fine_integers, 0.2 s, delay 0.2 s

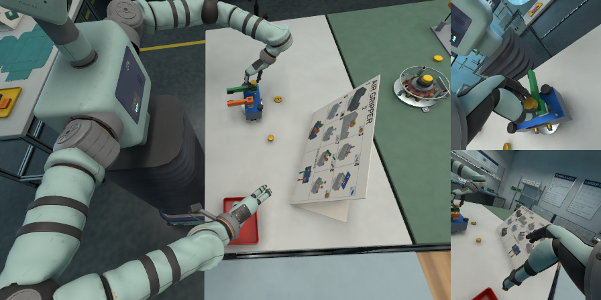R 387 -307 1086, 14 50 -85, 88 32 34, 81, tips 13 -10 103, 18 89 104, 3 90 105. L 443 201 989, 0 0 -100, 94 35 1, 20, tips 13 -23 104, 18 -56 105, 3 -54 106. Base. Camera 386 -480 1714, -9 46 -88, 99 -3 -12
38726,-30725,108603,-15556,-24236,-7807,8060,1263,-1035,10330,1781,8899,10427,342,8964,10528,44295,20129,98858,17936,25756,67,2005,1288,-2256,10415,1793,-5609,10513,350,-5433,10551,0,0,0

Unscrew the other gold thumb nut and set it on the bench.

38744,-30745,108590,-15555,-24237,-7804,8060,1258,-1032,10331,1784,8896,10429,337,8961,10529,44245,20142,98887,11824,29114,78,426,1360,-3368,10144,1705,-4946,10340,308,-5045,10385,12,16,3
